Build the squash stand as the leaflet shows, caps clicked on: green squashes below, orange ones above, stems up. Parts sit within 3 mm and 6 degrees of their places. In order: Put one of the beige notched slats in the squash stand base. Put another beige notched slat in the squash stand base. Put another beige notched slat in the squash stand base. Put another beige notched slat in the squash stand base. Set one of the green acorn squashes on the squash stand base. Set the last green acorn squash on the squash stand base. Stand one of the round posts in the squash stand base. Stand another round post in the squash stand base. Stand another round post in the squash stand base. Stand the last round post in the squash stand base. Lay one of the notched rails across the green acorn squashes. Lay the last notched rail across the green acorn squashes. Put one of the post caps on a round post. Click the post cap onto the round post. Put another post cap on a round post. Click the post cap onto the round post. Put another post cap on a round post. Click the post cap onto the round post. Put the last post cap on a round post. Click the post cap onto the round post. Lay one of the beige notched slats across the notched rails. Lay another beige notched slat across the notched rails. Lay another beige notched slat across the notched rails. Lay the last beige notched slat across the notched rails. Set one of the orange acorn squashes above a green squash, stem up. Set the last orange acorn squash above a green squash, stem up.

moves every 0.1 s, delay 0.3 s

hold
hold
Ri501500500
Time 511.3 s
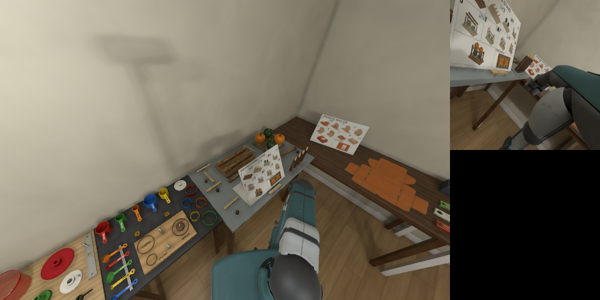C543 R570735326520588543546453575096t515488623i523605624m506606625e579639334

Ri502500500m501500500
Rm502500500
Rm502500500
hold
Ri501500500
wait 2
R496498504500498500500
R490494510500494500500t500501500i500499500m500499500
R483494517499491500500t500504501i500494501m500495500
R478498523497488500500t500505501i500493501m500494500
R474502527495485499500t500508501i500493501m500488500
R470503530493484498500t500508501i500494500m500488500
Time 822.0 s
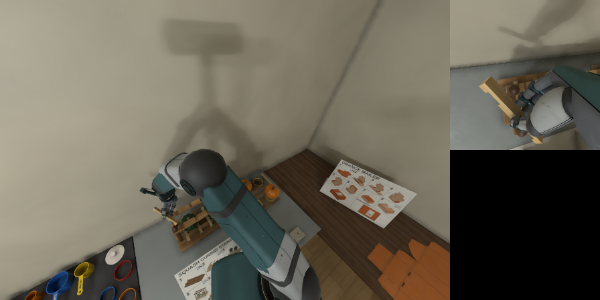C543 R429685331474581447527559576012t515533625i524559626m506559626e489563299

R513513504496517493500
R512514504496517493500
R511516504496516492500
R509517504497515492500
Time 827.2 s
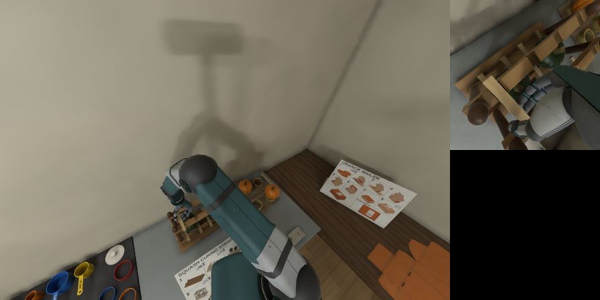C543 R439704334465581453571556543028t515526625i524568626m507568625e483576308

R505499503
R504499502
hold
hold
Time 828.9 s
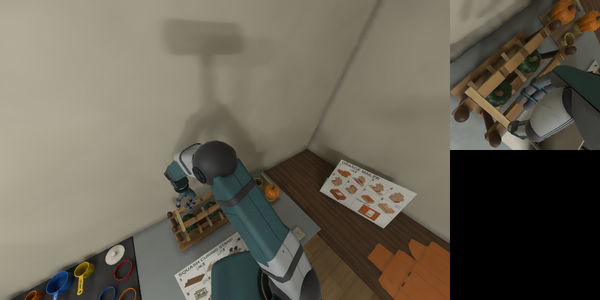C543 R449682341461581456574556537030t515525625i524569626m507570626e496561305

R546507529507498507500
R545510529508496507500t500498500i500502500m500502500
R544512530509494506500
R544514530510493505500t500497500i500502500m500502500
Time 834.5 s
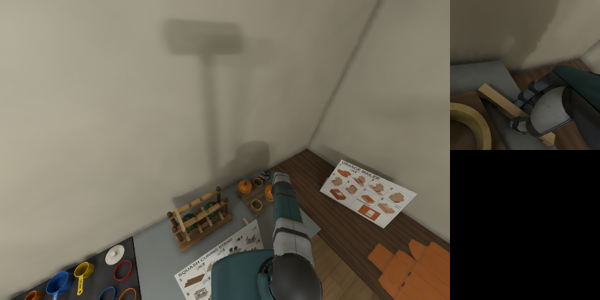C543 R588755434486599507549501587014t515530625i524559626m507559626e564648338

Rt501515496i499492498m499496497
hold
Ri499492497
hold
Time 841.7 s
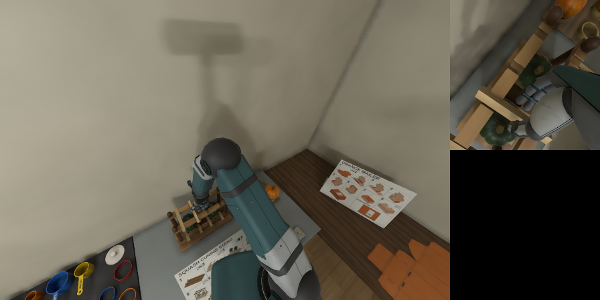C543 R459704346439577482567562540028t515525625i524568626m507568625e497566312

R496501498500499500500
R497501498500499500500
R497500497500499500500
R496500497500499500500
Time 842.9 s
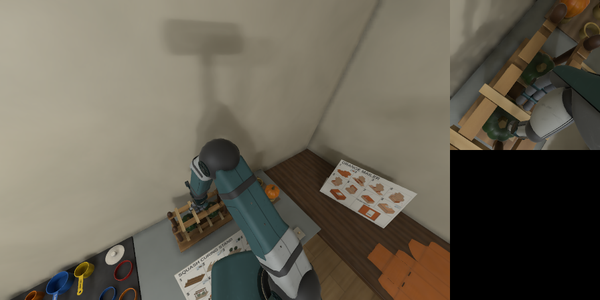C543 R457703345440577481566562541028t515525624i524568626m507568626e496566311

R501494500
R501488501
R501481501
R500476500
R501475501501496500500
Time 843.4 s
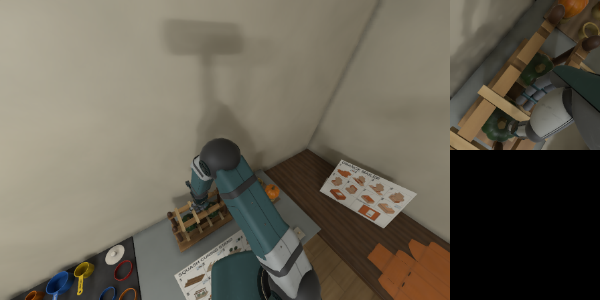C543 R458702345440577481567562541028t515525624i524568626m507568626e497565311

R501476503503490500500m500501499
R502472506504486501500m500501499
R502466508506484501500t500499500i500502499m500502500
R503460509506482500500
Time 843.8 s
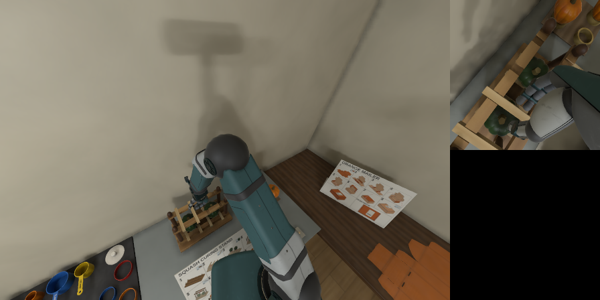C543 R458693346440577480566562543028t515525624i524568626m507568626e501559307

R504458509506482500500t500498500i500502500m500502501
R504457511507482500500m500501500
R503457511507482499500
R503457511507483499500
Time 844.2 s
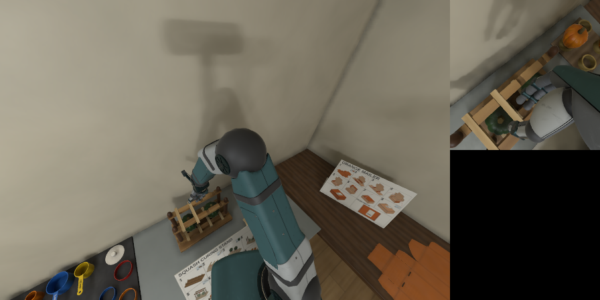C543 R459679348445579473553558561030t515525624i524569625m507570625e508551301

R504458511507483499500
R504461511508483498500
R503464510508483498500
R502469509508483498500
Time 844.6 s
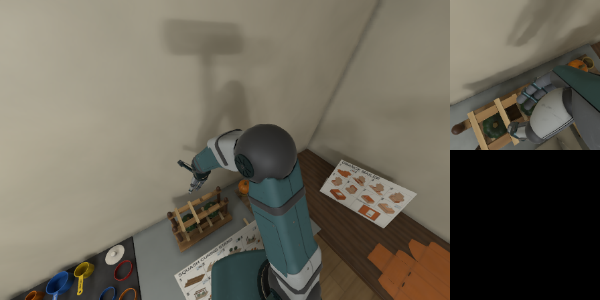C543 R461661353453582468535551579032t515523624i524570626m507571625e517544293

R502473508507483497500
R501483506506486497500
R501491505505490498500
R500497503503495499500
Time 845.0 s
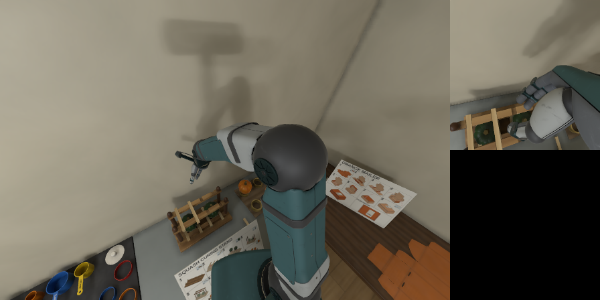C543 R463646357464588468515540591032t515523624i524570626m507571625e522540287

R500499501
R500500500500500500500
hold
hold
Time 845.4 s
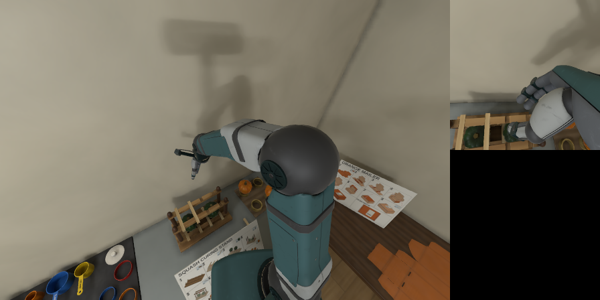C543 R464641359472591469502533594032t515523624i524570626m507571625e524539285

B495500495
B486500485
B476501474
B467501464
R502499498 B458502455
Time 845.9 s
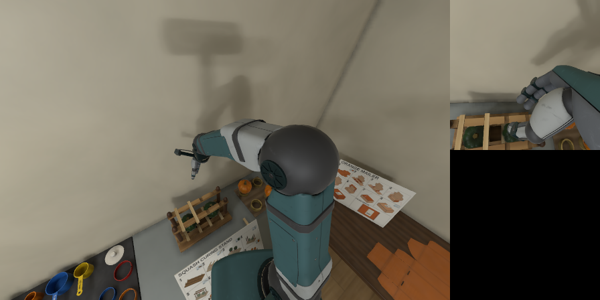C544 R464641359472591469502533594032t515523624i524570626m507571625e524539284

B450502446
B443503439
B438504433
R501499499 B434504428
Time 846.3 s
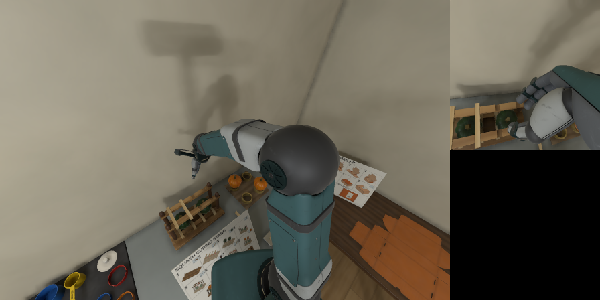C544 R464641359472591469502533594032t515523624i524570626m507571625e523539287

B431505426
B430505425
B430505425
B431505428
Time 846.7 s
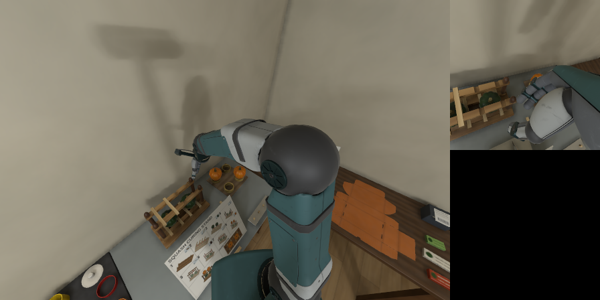C543 R464641360472591469502533594032t515523624i524570626m507571625e522539288

B434505430
B439504435
B445503442
B452503450
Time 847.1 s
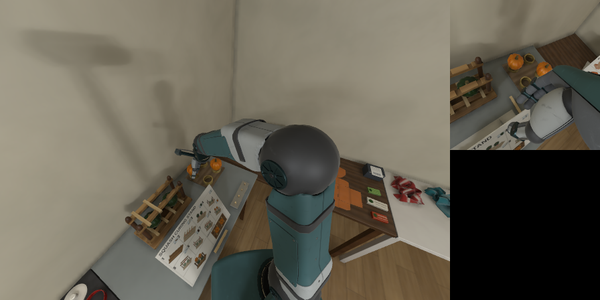C543 R464641360472591469502533594032t515523624i524570626m507571625e522539288

R499501501 B460502457
B469502467
B479501478
B488501489
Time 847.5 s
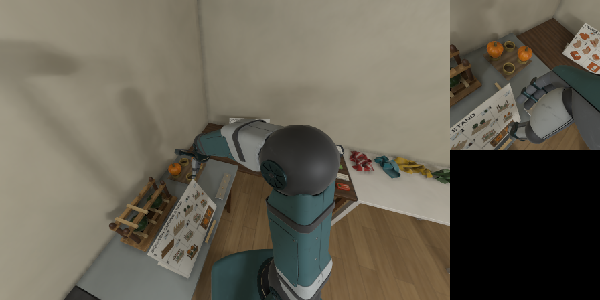C543 R464641360472591469502533594032t515523624i524570626m507571625e523539287

R498500502 B498501494
R499500501 B505501487
B511500474
B517500459
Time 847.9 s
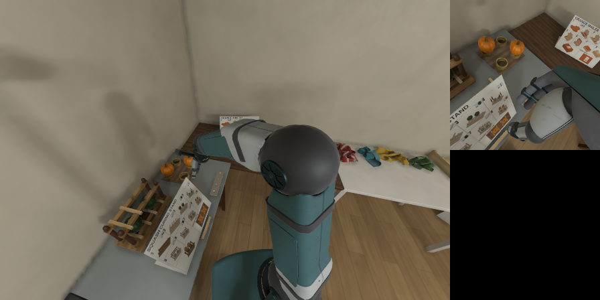C543 R464641360472591469502533594032t515523624i524570626m507571625e524539286

R501500502 B522500448
B526499438
R501501501 B529499429
R502500501 B532498422
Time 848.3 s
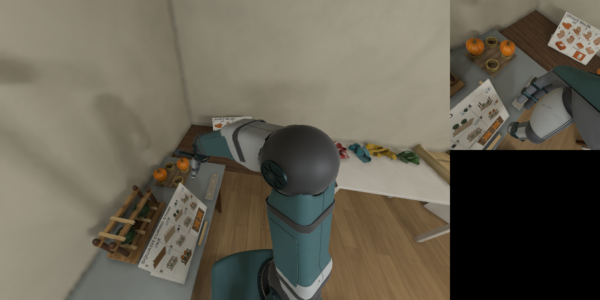C543 R464641360472591469502533594032t515523624i524570626m507571625e523539284

B534498417
B536497415
B536497416
B535497418
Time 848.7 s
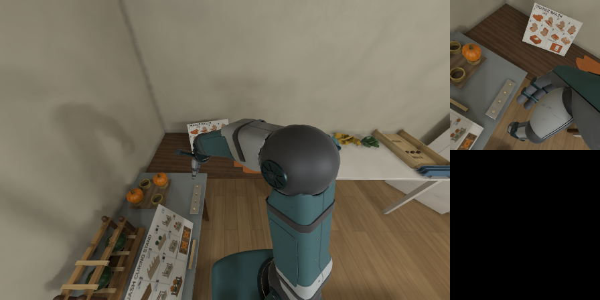C543 R464641360472591469502533594032t515523624i524570626m507571625e523539283

B533497423
B530497429
B527498439
R500500499 B522498451
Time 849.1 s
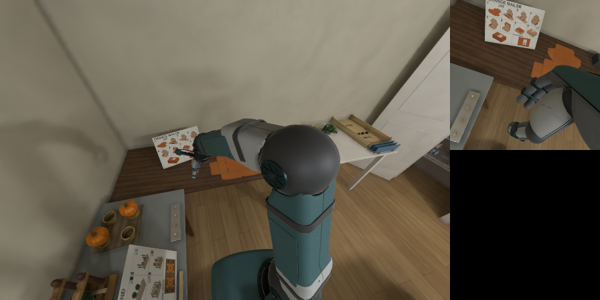C543 R464641360472591469502533594032t515523624i524570626m507571625e523539283

B517499461
B511499474
R500499498 B506499488
R499499498 B504499500
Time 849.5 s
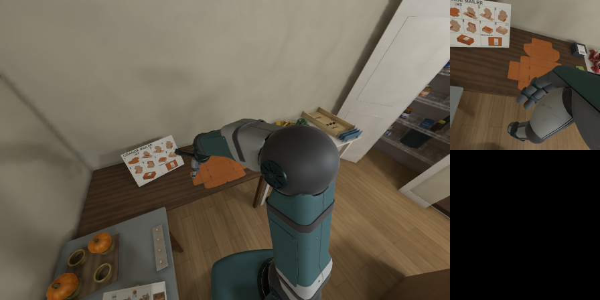C544 R464641359472591469502533594032t515523624i524570626m507571625e523539283

B508499508
R500500500 B516499514
B523500519
B531500526
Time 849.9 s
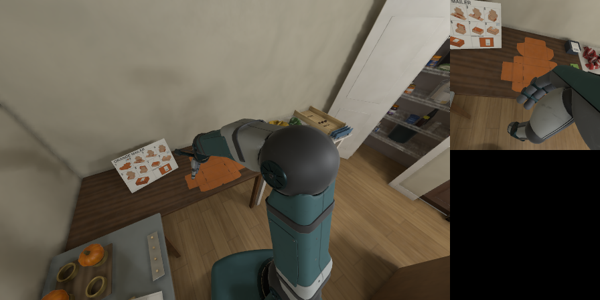C543 R464641360472591469502533594032t515523624i524570626m507571625e524539285

B537500531
R499500499 B544501536
B549501541
B556502544
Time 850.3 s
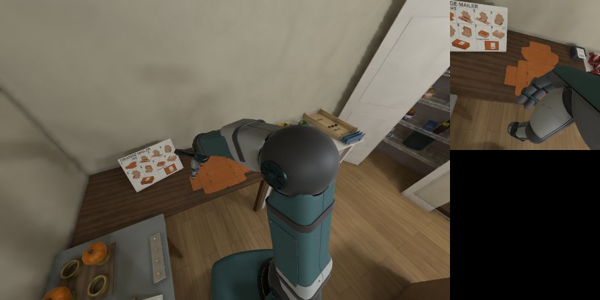C543 R464641360472591469502533594032t515523624i524570626m507571625e524539283

B561502548
B564503551
B567503554
B571504556
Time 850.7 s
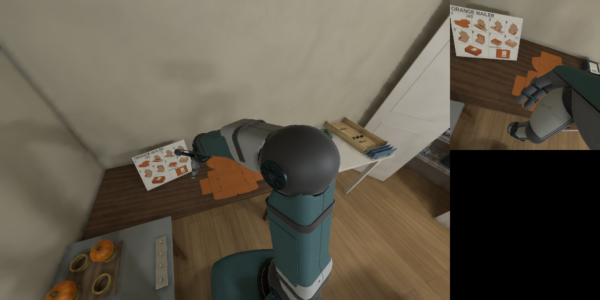C543 R464641359472591469502533594032t515523624i524570626m507571625e524539285

R499500500 B573504558
B574504558
B574504557
B574504557
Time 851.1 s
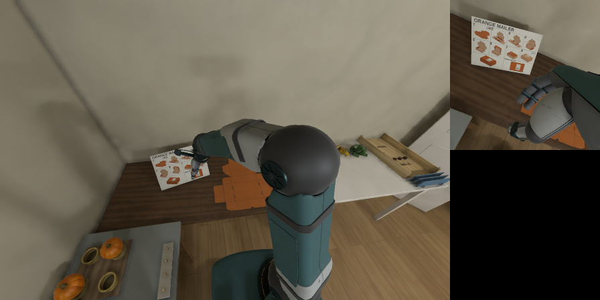C543 R464641359472591469502533594032t515523624i524570626m507571625e525539282

B572504556
B570504554
B567504551
B564503548
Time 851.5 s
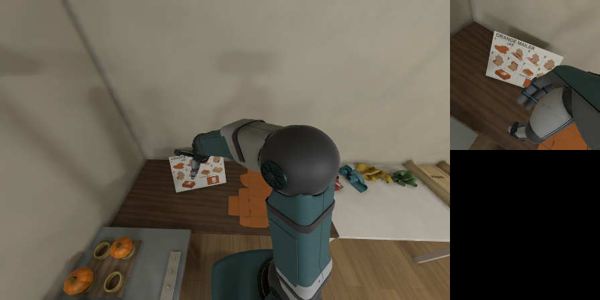C543 R464641359472591469502533594032t515523624i524570626m507571625e525539281

B560503544
B555503541
B550502537
R500500499 B543502532
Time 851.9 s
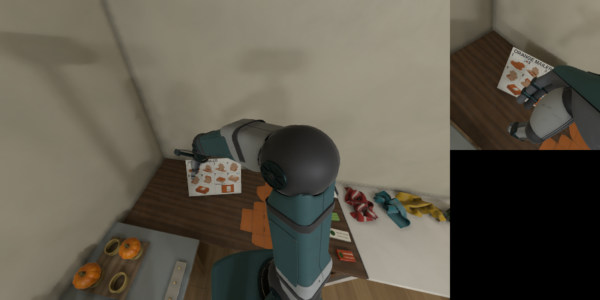C543 R464641359472591469502533594032t515523624i524570626m507571625e525539282

B536502528
B530501522
B522501514
R501499500 B515501510
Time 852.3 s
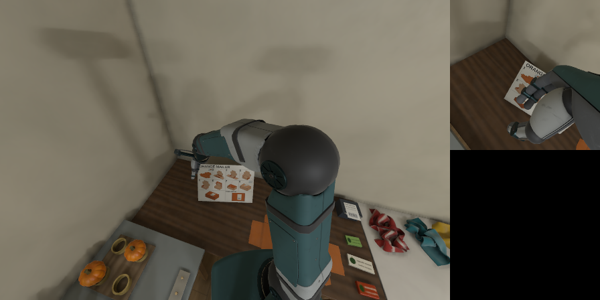C544 R464641359472591469502533594032t515523624i524570626m507571625e525539283

B507501506
hold
hold
hold
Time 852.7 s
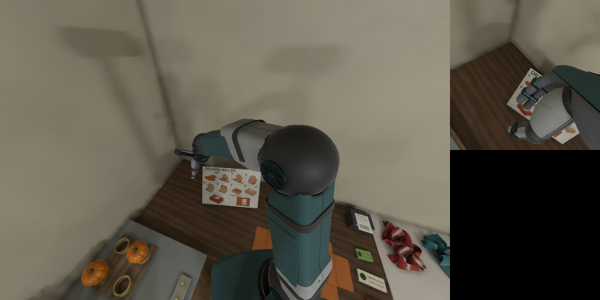C543 R464641359472591469502533594032t515523624i524570626m507571625e524539284

hold
R495501493500498500500t500499500i500501500 B500500500
R489503482500495500500t500497500i500503500m500502500
R481511471500492500500
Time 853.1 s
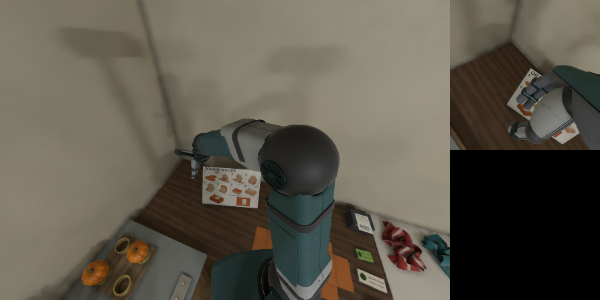C543 R464641360472591469502533594032t515523624i524570626m507571625e524539285

R476519465501489500500t500496500i500503500m500504500
R474524463502486500500
R474525463503483499500t500496500i500503500m500504500
R475526462503482499500
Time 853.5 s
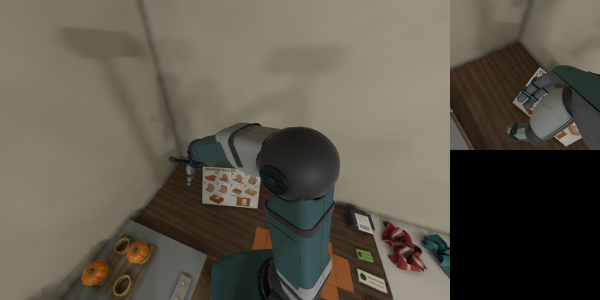C543 R458644351475591467494533594037t515521624i524573626m507572625e523539284

R475526463504482499500t501496500i500504500m500504500
R475526463504482500500
R475527463504483500500t500496500i500504500m500503500
R475528463504483500500m500502500
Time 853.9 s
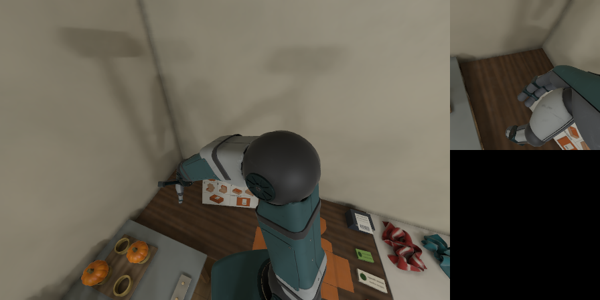C543 R450654338483593466474529592044t515518624i524576626m507576625e518540283

R475529463504482500500t500496500i500504500m500503500
R475529462504482500500m500503500
R475529462504482500500t500496500i500504500m500504500
R476529462504482501500
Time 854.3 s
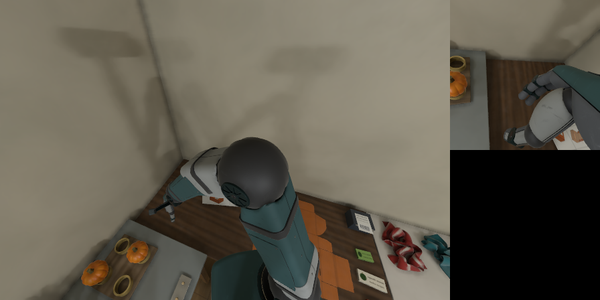C543 R439667321494595469448524582052t515513624i524580626m507580625e509543283

R476530462504482501500t500496500i500504500m500504500
R476530462504482501500
R475531462504482501500t500497500i500503500m500503500
R475532462505483502500
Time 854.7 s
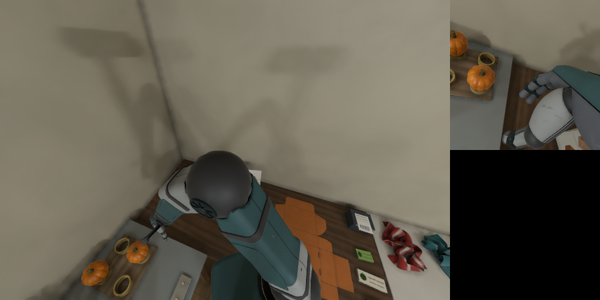C543 R429679307502597474428519567060t515509624i524584626m507584625e497549283

R476531462505483502500
R476532461505482502500
R476533461505482502500
R476533460505483502500
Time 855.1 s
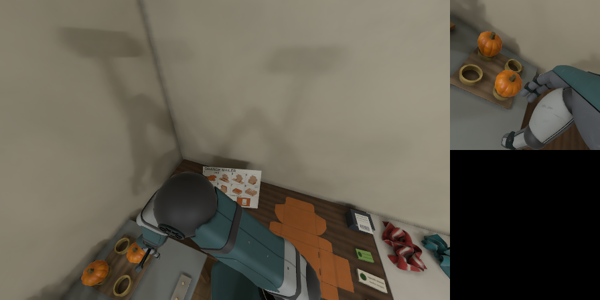C543 R419693292507598482413515547066t515506624i524588626m507587625e484558279

R476533460505483502500
R476533461505483502500
R477534461505483503500
R477534461506483503500
